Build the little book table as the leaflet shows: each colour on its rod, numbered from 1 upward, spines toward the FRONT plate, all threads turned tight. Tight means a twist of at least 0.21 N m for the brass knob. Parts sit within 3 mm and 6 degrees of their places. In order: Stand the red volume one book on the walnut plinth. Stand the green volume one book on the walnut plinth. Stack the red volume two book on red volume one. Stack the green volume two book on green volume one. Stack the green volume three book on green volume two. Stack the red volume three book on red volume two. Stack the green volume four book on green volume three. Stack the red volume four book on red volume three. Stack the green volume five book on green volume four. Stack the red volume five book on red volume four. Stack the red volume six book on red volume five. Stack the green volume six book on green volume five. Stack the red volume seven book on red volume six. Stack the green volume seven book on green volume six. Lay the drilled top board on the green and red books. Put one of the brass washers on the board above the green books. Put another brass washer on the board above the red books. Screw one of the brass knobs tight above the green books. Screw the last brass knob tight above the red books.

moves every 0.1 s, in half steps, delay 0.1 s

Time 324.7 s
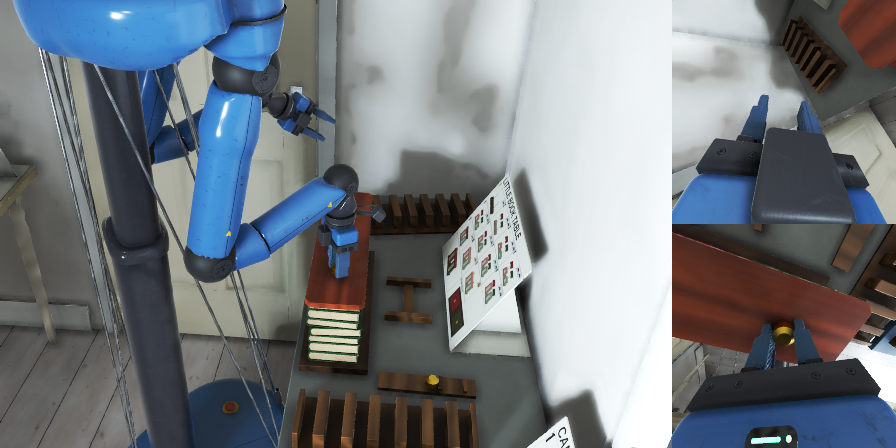C535 R505748561500600500540500408029e444702511 L497713667573558536448581475043e387698607

R500498500500524500500
R500500500500564500500
R500500500500590500500
R498500501500598500500
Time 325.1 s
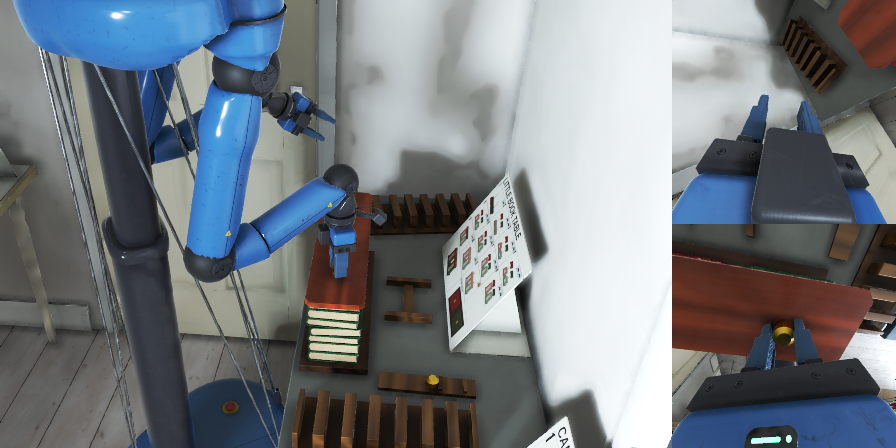C535 R505748561500600500509500400029e444702511 L497712667573558536448582475043e387698607

R498500501500598500500
R498500501500598500500
R498500501500600500500
R499500503500600500500
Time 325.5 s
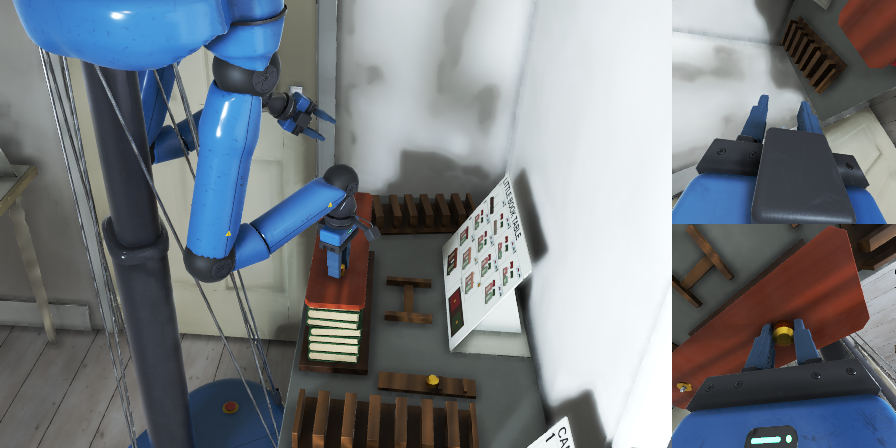C535 R505748561500600500438500422029e444701511 L497713667573558536448581475043e387698607

R501500502500600500500
R501500502500598500500
R501500502500600500500
R501500502500600500500
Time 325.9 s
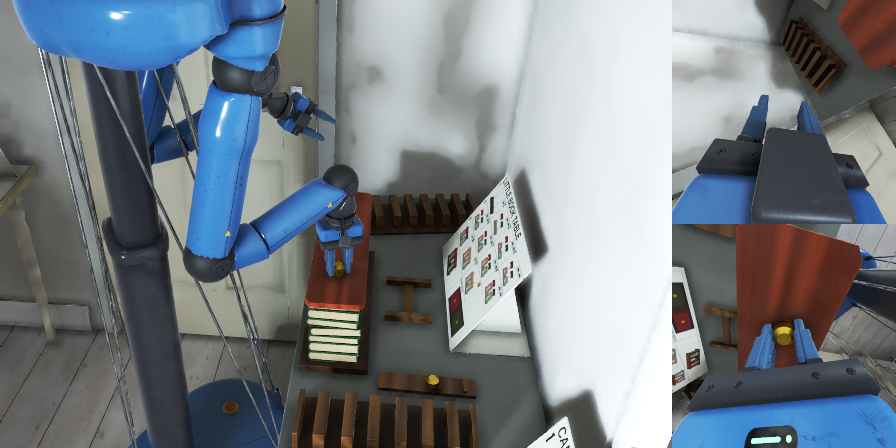C535 R505748561500600500401500486029e444701511 L497712667573558536448582475043e387698607

R501500502500600500500
R501500502500598500500
R501500502500598500500
R501500502500600500500
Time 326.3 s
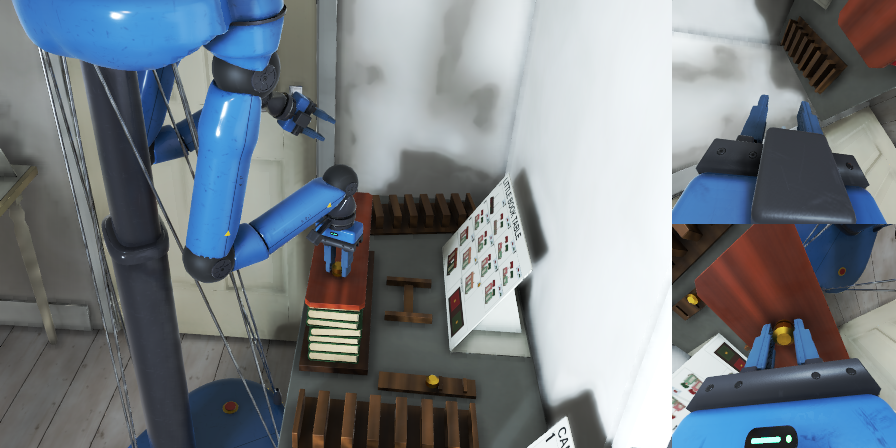C535 R505748561500600500419500559029e444701511 L497712667573558536448582475043e387698607

R501500502500600500500
R501500502500598500500
R501500502500598500500
R501500502500600500500
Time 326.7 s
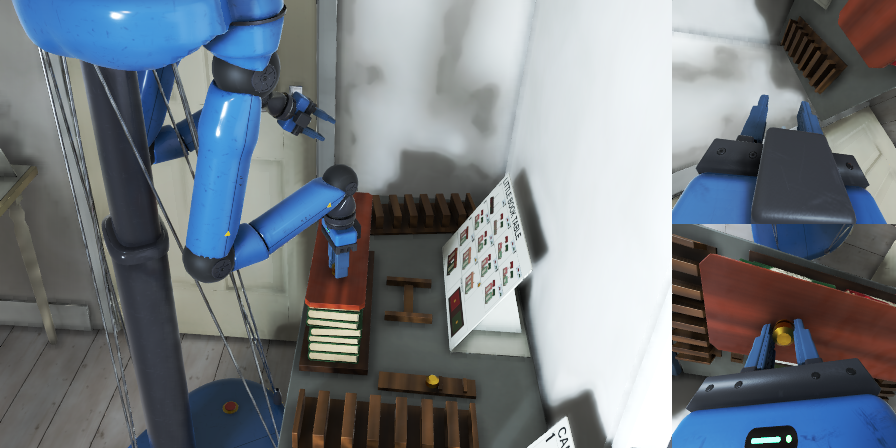C535 R505748561500600500482500598029e444701511 L497712667573558536448582475043e387698607

R501500502500600500500
R501500502500600500500
R501500502500598500500
R500500500500598500500
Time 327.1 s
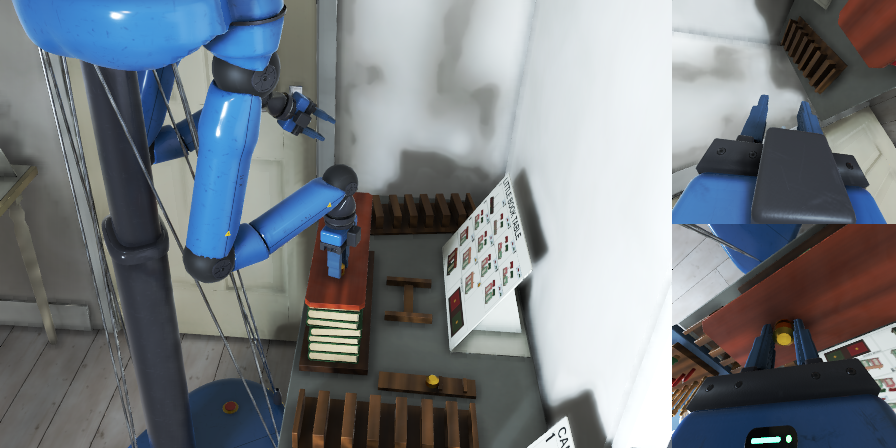C535 R505748561500600500556500583029e444701511 L497712667573558536448582475043e387698607

R500500500500600500500
R500500500500600500500
R500500500500598500500
R500500500500600500500
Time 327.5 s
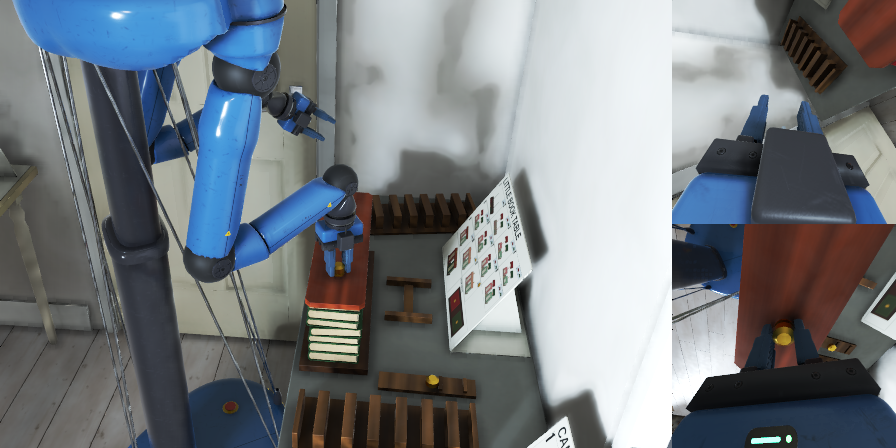C535 R505748561500600500598500521029e444701511 L497713667573558536448581475043e387698607

R500500500500600500500
R500500500500600500500
R500500500500576500500
R500500500500536500500
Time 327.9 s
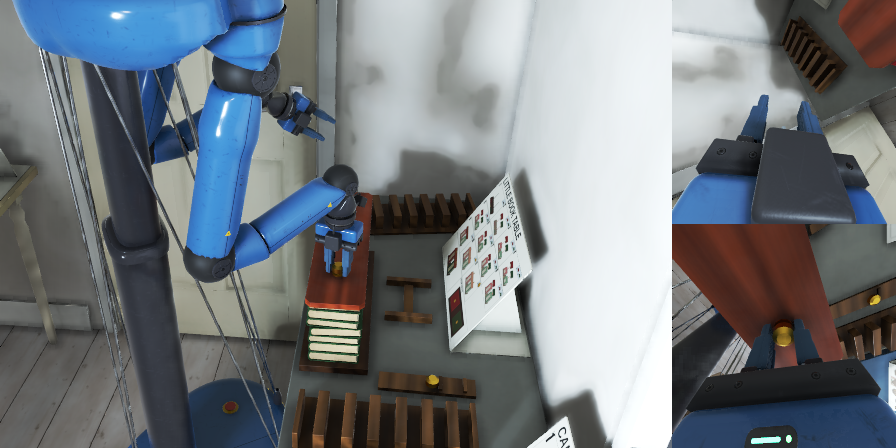C535 R505748561500600500584500446029e444701511 L497713667573558536448581475043e387698607

hold
hold
R500500500500500500510
R500498500500500500509
hold
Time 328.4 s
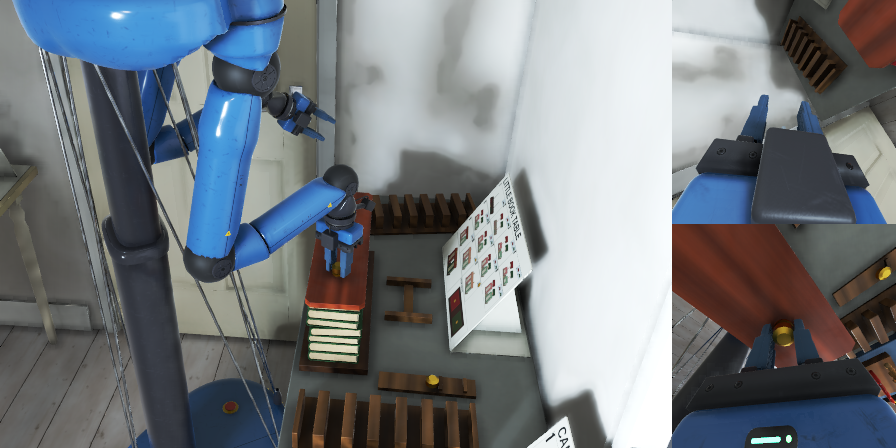C535 R505748561500600500581500442029e444701511 L497713667573558536448581475043e387698607

hold
hold
hold
R500500500500492500500
